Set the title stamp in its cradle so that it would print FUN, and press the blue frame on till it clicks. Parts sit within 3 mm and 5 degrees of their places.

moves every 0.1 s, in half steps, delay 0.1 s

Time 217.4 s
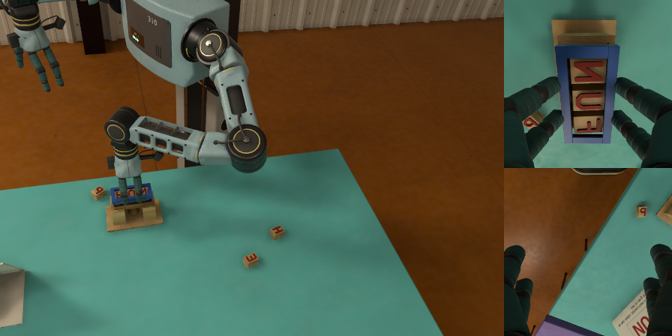C545 R382692519500600500571500430112t519434631i519566631m481566631r481434631e349670580 L443751474502600494525493403046t519530631i519468631m481469631r481531631e516694461

L504504499515500507500
L506506498520500510500
L504506499518500508500
L500504500513500506500
L498502505505500502500
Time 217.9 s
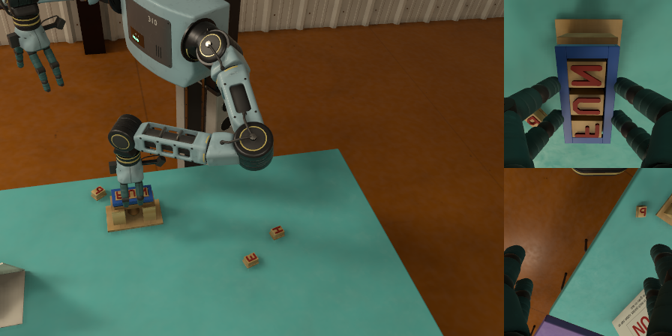C545 R382692519500600500571500430112t519434631i519566631m481566631r481434631e349670580 L443753473498600502525502403046t519530631i519468631m481469631r481531631e520692462

L496506506497500497500
L498508505489500493500
L499508504489500493500
hold
hold
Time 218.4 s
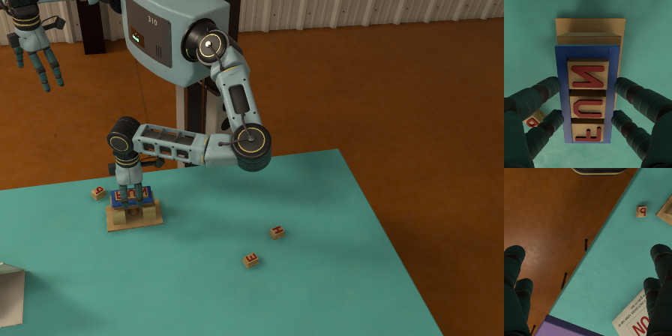C545 R382692519500600500571500430112t519434631i519566631m481566631r481434631e349670580 L443754474499600503525503403046t519530631i519468631m481469631r481531631e518693462

hold
L501502502
L500506500
L500510500
L501512502
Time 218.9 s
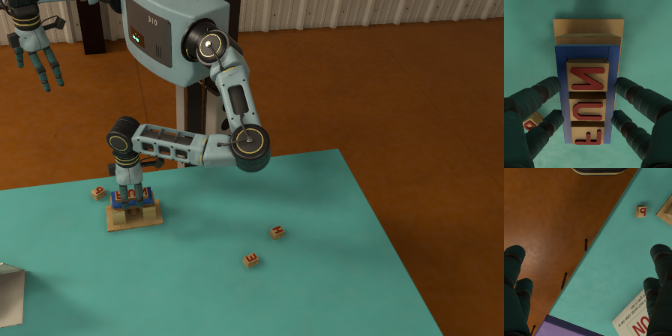C545 R382692519500600500571500430112t519434631i519566631m481566631r481434631e349670580 L443755474500600501525501403046t519530631i519468631m481469631r481531631e518694462

L501510502
hold
L501504502
L501500502
L501496502
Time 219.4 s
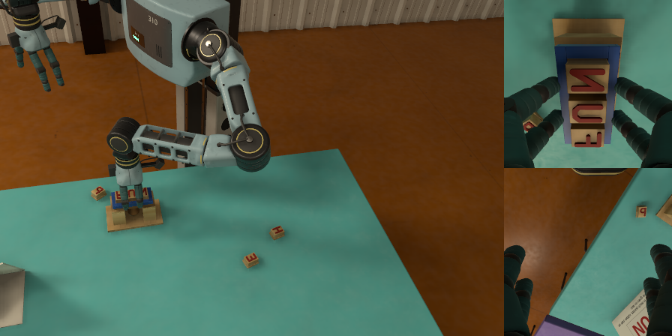C545 R382692519500600500571500430112t519434631i519566631m481566631r481434631e349670580 L443756474500600501525501403046t519530631i519468631m481469631r481531631e518694462

L501492502
hold
hold
hold
hold
L501500502
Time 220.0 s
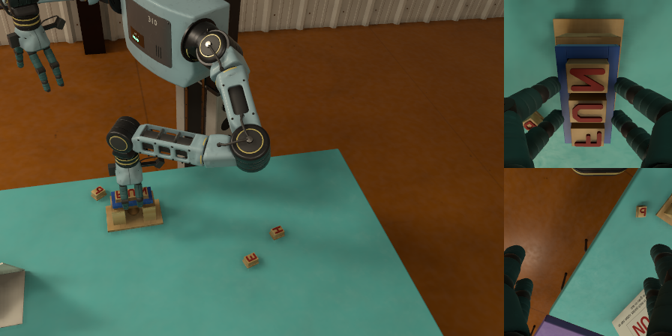C545 R382692519500600500571500430112t519434631i519566631m481566631r481434631e349670580 L443755474500600501525501403046t519530631i519468631m481469631r481531631e518694462

L501502502
L501504502
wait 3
L499496503t500495499i500509498m500509498r500492498
L499494503t501500500i500499500m500501500r500501500
L501488502t500502500i500498500m500498500r500502500
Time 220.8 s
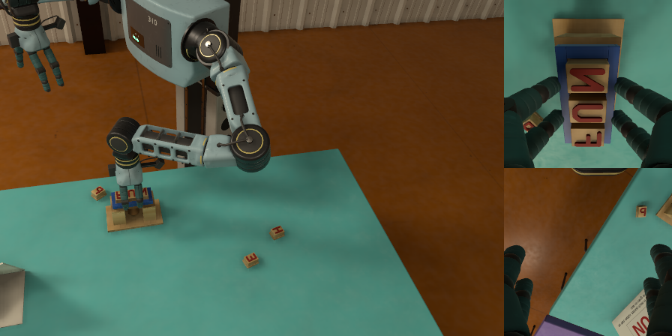C545 R382692519500600500571500430112t519434631i519566631m481566631r481434631e349670580 L443755474500600501525501403046t519531631i519468631m481469631r481531631e518694462

L501482502t500504500i500496500m500496500r500504500
L501470502t499510500i500490500m500490500r500510500
L501458502t500522500i500478500m500478500r500522500
L501444502t500522500i500478500m500477500r500522500
L501434502m500484500
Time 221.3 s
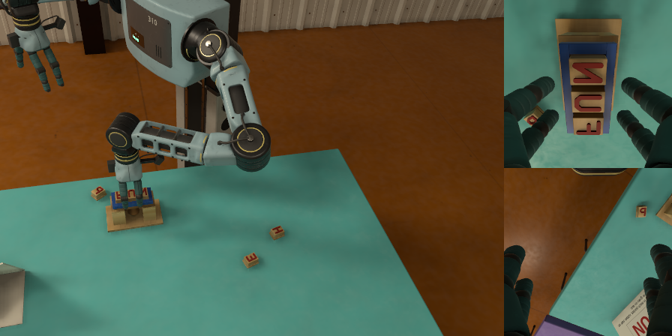C545 R382692519500600500571500430112t519434631i519566631m481566631r481434631e349670580 L443751474500600501525501403068t518542631i519458631m481458631r481542631e518692461

L501418502
L501406502t500502500
L501406502i500499500
L501416502
L501436502
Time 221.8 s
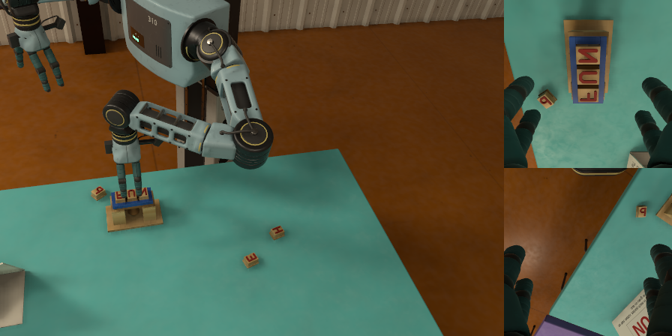C545 R382692519500600500571500430112t519434631i519566631m481566631r481434631e349670580 L443736474499600500525501403099t519558631i519442631m481443631r481557631e518688460

L501454502
L501474502
hold
hold
hold
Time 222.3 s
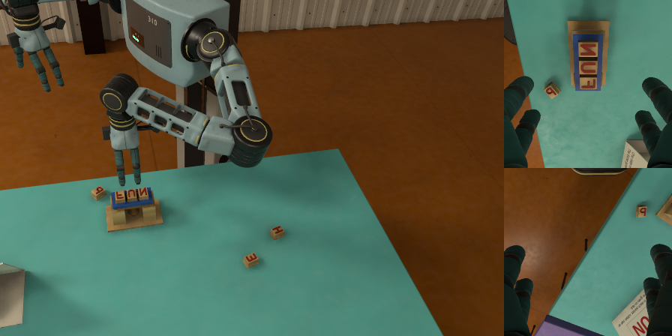C545 R382692519500600500571500430112t519434631i519566631m481566631r481434631e349670580 L443724473500600501525501403100t519558631i519442631m481443631r481557631e516686459

hold
hold
hold
hold
hold
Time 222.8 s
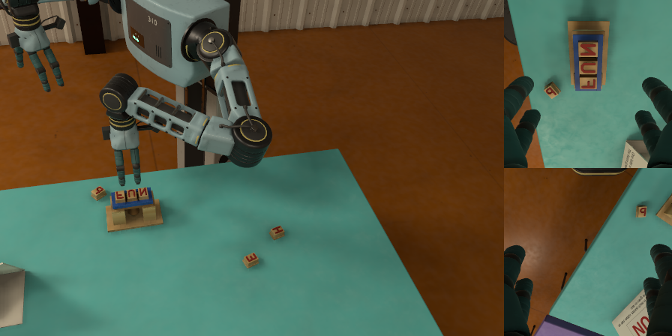C545 R382692519500600500571500430112t519434631i519566631m481566631r481434631e349670580 L443724473500600501525501403100t519558631i519442631m481443631r481557631e516686459

hold
hold
hold
hold
hold
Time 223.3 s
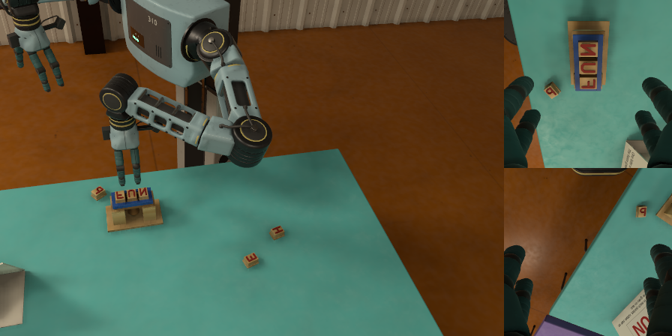C545 R382692519500600500571500430112t519434631i519566631m481566631r481434631e349670580 L443724473500600501525501403100t519558631i519442631m481443631r481557631e516686459

done
